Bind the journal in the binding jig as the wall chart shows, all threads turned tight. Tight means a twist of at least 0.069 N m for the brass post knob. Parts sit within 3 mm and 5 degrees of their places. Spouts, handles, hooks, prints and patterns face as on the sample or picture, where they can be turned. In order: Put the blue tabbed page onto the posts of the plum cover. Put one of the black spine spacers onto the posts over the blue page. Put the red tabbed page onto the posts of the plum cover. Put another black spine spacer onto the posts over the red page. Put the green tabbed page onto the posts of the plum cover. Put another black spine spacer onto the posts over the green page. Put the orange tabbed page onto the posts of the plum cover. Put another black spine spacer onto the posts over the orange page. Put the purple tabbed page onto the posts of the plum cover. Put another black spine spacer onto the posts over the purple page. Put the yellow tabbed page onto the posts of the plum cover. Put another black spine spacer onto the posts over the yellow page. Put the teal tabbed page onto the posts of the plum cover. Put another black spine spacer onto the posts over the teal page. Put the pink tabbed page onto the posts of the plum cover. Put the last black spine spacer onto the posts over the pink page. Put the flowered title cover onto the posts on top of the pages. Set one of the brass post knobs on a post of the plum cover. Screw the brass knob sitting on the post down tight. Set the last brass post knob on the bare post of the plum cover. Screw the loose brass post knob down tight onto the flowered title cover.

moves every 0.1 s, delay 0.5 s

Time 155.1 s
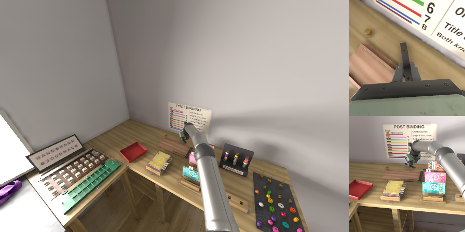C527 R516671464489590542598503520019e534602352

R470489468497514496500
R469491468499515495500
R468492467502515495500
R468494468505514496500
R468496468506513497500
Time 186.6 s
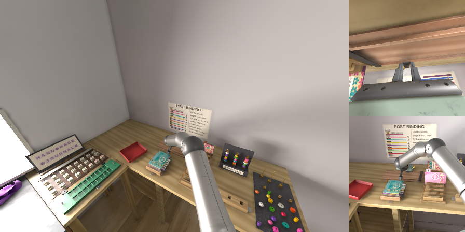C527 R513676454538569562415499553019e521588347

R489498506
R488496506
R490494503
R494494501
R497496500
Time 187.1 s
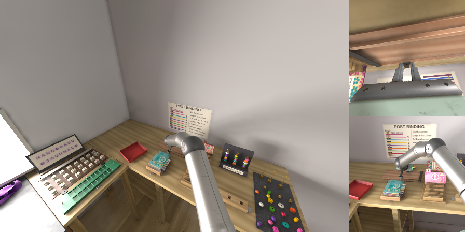C527 R512676454538569562415499553019e520589347

R499499500
hold
hold
hold
R496498495
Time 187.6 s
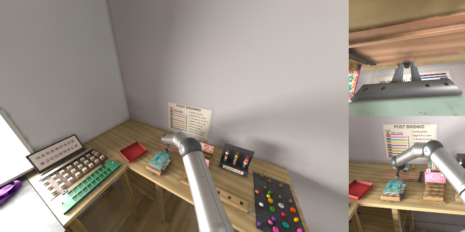C527 R507674456538569562415499553019e518590347

R491496490501500500500
R483492482503500499500
R478489474503500498500
R473487469503500498500e485477486
R472488469503500498500
R471489469502500499500
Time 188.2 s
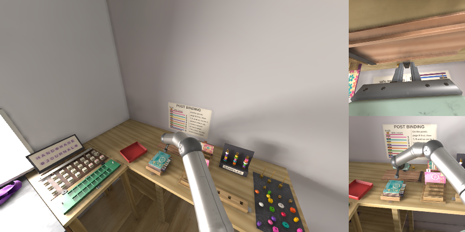C527 R506673455538569562415499553019e517588346

R471489468502500499500
R472489468502500500500
R471489468502499500500
R470490468502498500500
R469492466502498499500
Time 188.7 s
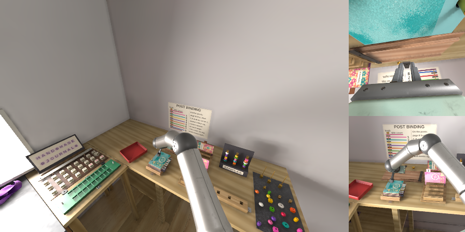C527 R491667438539564566415498552019e508576338

R469495465501497498500
R468498465500497498500
R469501466499496498500
R472503469499496498500e490497491
R479503477499497499500
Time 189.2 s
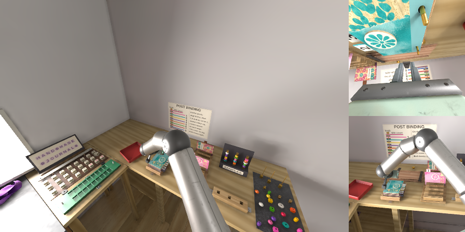C527 R477661422538561570414496550019e500567328

R487503485499498499500
R494501493
R498500498
hold
hold
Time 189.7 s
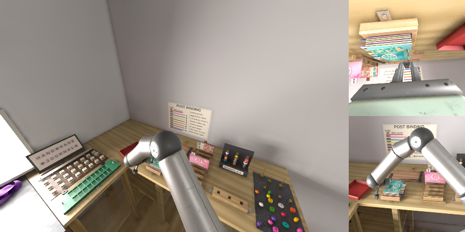C527 R460661403535560572410499544019e493564322

hold
R500501500
R500502500
R500503500
R500504500
R500505499
R500506499
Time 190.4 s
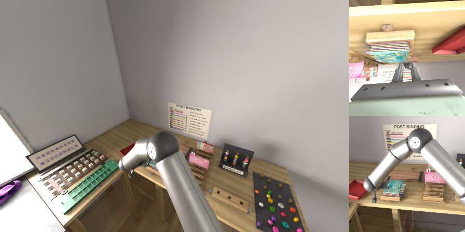C527 R458662400535560572410500543019e492564321

R500509500
R500512500
R500511500
R500508500
hold
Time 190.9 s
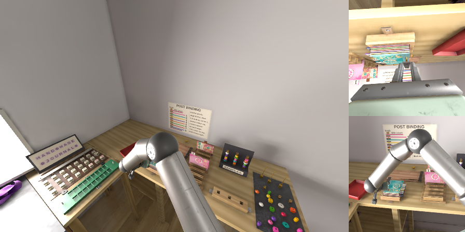C527 R458665400535560572410500543019e491566322

R501502501499500500510
hold
R500501500
hold
hold
